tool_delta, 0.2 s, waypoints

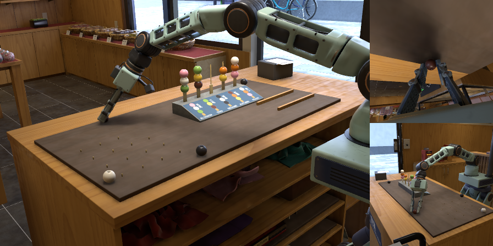R -287 427 1257, -59 81 3, -6 0 -100, 27. Base. Camera 468, -2 35 94, 100 5 0

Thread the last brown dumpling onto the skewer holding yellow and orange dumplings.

R499500498500500501493 B500500500
